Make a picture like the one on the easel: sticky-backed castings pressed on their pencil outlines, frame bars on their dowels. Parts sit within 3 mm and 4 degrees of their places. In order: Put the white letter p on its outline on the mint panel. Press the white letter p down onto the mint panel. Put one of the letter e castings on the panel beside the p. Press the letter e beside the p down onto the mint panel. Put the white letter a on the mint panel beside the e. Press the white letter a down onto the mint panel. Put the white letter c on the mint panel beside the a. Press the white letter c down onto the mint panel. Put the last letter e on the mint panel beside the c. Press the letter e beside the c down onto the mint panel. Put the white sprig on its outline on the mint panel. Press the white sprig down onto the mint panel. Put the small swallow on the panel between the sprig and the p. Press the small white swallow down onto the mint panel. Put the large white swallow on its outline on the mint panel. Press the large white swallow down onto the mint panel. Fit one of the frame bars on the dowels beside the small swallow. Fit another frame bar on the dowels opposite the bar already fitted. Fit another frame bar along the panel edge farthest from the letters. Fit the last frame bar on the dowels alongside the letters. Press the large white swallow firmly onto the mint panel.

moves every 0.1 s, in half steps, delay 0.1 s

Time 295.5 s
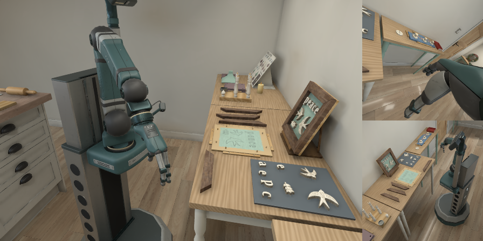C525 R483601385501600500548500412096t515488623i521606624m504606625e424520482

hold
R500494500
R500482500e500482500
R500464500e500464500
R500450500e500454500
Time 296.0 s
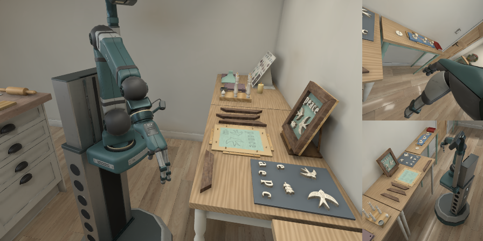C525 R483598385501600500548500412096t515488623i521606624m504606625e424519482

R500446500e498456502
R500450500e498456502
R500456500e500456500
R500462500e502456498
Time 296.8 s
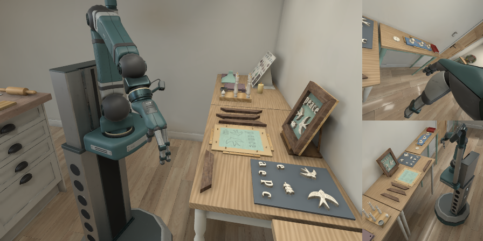C525 R483584385501600500548500412096t515488623i521606624m504606625e424503482

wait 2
Rm500499500
Ri498500500m500488501
Ri496500500m500457488
Ri495500500m501442464
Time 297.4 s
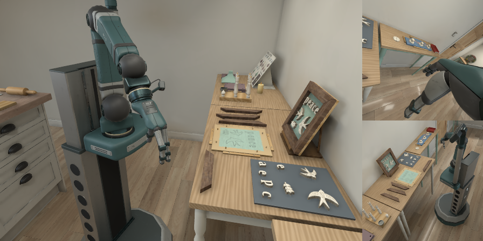C525 R483584385501600500548500412094t515488623i519606624m504590625e424503482

Rm502455454
Ri498500500m502479464
Rm501495484
Rm500498493
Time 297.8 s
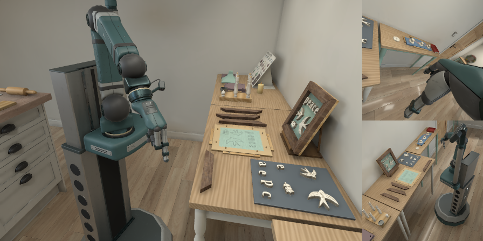C525 R483584385501600500548500412071t515488623i516604624m506545580e424503482

Rm500499495
R509502504500496500500t500510501i499489501
R528508517498490498500t500512501
R550514532498484498500t500513501i500487500
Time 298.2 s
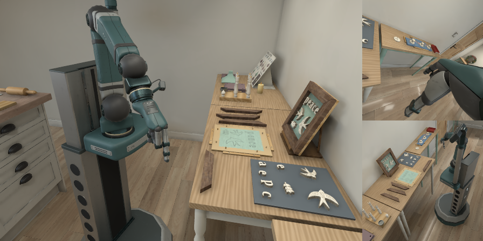C525 R484584386501600500549500413063t515493624i515599625m506543574e424503482

R571520548497476496500t500510497i500487490
R584524560497472496500t500511490i500487485
R584526568497470495500t501513483i501489484
R577526576497470495500t500510485i500497492
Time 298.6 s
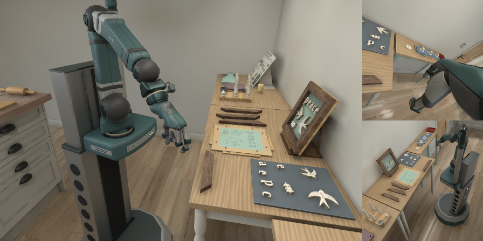C525 R498588395503600498563497423038t516509619i515581614m506543574e423503479

R569524586497470495500t500504491i501497496
R562524591499470494500t499501500i500499500
R560524594498470492500t500506500i501493497m500500498
R559524594498470492500t500503499i500498499m500501500
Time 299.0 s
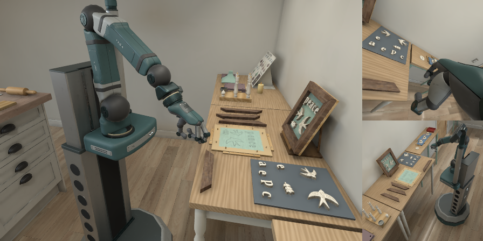C525 R512594414507600496579492440028t516516609i516576608m506543574e420503476

R559524596501470494500t501507497i501495498m500500498
R559524596501470494500t500498499i499503501m500500501
R557524596501470494500m500500501
R553526597501470494500
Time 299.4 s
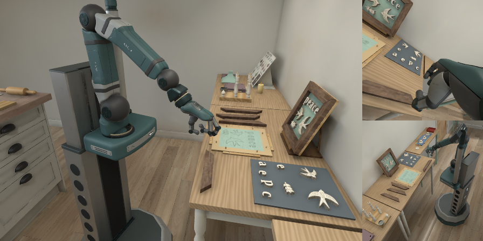C525 R522598429511599497589489455024t516520607i516574607m506543573e421502473

R550524600501470494500i500501500
R546524603500472492500
R542524604503472493500
R538522604503472493500
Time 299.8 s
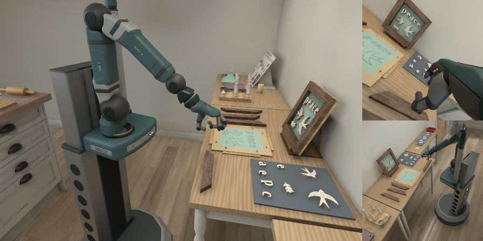C525 R531603448515599499595485474028t516517607i516576607m506544574e426501469

R533522608503472493500
R527522609503472493500
R521524610503472493500
R517522611503472495500
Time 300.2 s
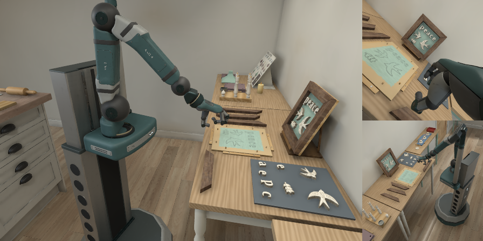C525 R538608468519598503598481492028t516517607i516576607m506544574e434501467

R509522612503472495500
R503522612503472495500
R497522613503472495500
R493522614505474495500
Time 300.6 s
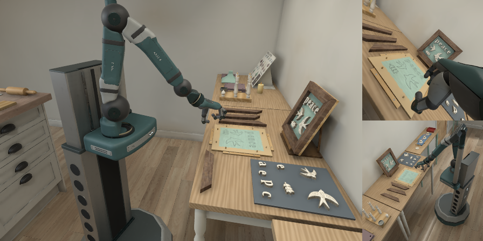C525 R540613492521597508597478513028t516517607i516576607m506544574e444502470

R487522611505474495500
R478522609505474495500
R470522609503472495500
R461522608503472495500
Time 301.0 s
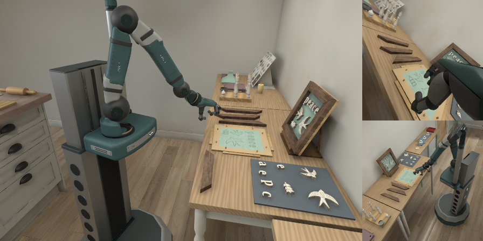C525 R536617514522596514592474530028t516517607i516576607m506544574e450503475

R456522603505474497500
R449520599505474497500
R442520594505474497500
R435522589505474497500
